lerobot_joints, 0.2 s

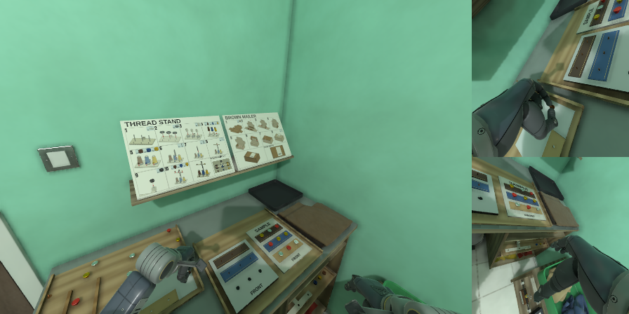R joints 93 15 -55 135 22 -102 -3, 345 -363 107, 5 -4 -100, 95 -31 6, 96, tips 15 -12 123, 21 106 124, 4 106 125, -13 107 122, -28 104 102. L joints 33 39 -59 100 21 -84 24, 530 118 58, 0 0 -100, -98 19 0, 1, tips 18 -35 106, 19 -56 108, 6 -45 63, -10 -43 56, -22 -42 51. Torso joints 532. Base. Camera 125 -10 635, 94 -10 -34, -10 -99 0
{"right_j1.pos": 92.9, "right_j2.pos": 15.4, "right_j3.pos": -55.5, "right_j4.pos": 135.0, "right_j5.pos": 22.1, "right_j6.pos": -101.6, "right_j7.pos": -3.4, "right_grip.pos": 100, "right_thumb_x.pos": 15.0, "right_thumb_y.pos": -12.0, "right_thumb_z.pos": 123.1, "right_index_x.pos": 21.1, "right_index_y.pos": 105.6, "right_index_z.pos": 124.2, "right_middle_x.pos": 4.0, "right_middle_y.pos": 106.3, "right_middle_z.pos": 125.3, "right_ring_x.pos": -12.5, "right_ring_y.pos": 106.7, "right_ring_z.pos": 121.6, "right_little_x.pos": -28.1, "right_little_y.pos": 104.4, "right_little_z.pos": 102.2, "left_j1.pos": 33.2, "left_j2.pos": 39.0, "left_j3.pos": -58.6, "left_j4.pos": 100.2, "left_j5.pos": 21.1, "left_j6.pos": -83.7, "left_j7.pos": 24.0, "left_grip.pos": 1, "left_thumb_x.pos": 17.8, "left_thumb_y.pos": -34.6, "left_thumb_z.pos": 106.4, "left_index_x.pos": 18.9, "left_index_y.pos": -55.9, "left_index_z.pos": 108.2, "left_middle_x.pos": 6.5, "left_middle_y.pos": -45.4, "left_middle_z.pos": 62.6, "left_ring_x.pos": -10.4, "left_ring_y.pos": -42.9, "left_ring_z.pos": 55.9, "left_little_x.pos": -21.9, "left_little_y.pos": -41.6, "left_little_z.pos": 51.1, "t1.pos": 532.1, "forward.pos": 0.0, "left.pos": 0.0, "turn_left.pos": 0.0}

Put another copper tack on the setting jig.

{"right_j1.pos": 92.8, "right_j2.pos": 15.4, "right_j3.pos": -55.4, "right_j4.pos": 135.0, "right_j5.pos": 22.2, "right_j6.pos": -101.6, "right_j7.pos": -3.4, "right_grip.pos": 100, "right_thumb_x.pos": 14.9, "right_thumb_y.pos": -12.0, "right_thumb_z.pos": 123.1, "right_index_x.pos": 21.1, "right_index_y.pos": 105.6, "right_index_z.pos": 124.3, "right_middle_x.pos": 3.9, "right_middle_y.pos": 106.3, "right_middle_z.pos": 125.3, "right_ring_x.pos": -12.6, "right_ring_y.pos": 106.7, "right_ring_z.pos": 121.6, "right_little_x.pos": -28.2, "right_little_y.pos": 104.3, "right_little_z.pos": 102.2, "left_j1.pos": 25.3, "left_j2.pos": 39.7, "left_j3.pos": -59.1, "left_j4.pos": 100.0, "left_j5.pos": 18.4, "left_j6.pos": -85.2, "left_j7.pos": 29.6, "left_grip.pos": 0, "left_thumb_x.pos": 17.8, "left_thumb_y.pos": -38.1, "left_thumb_z.pos": 104.9, "left_index_x.pos": 18.8, "left_index_y.pos": -52.9, "left_index_z.pos": 106.3, "left_middle_x.pos": 6.5, "left_middle_y.pos": -44.9, "left_middle_z.pos": 64.0, "left_ring_x.pos": -10.4, "left_ring_y.pos": -42.9, "left_ring_z.pos": 56.9, "left_little_x.pos": -21.4, "left_little_y.pos": -41.5, "left_little_z.pos": 51.4, "t1.pos": 532.1, "forward.pos": 0.0, "left.pos": 0.0, "turn_left.pos": 0.0}
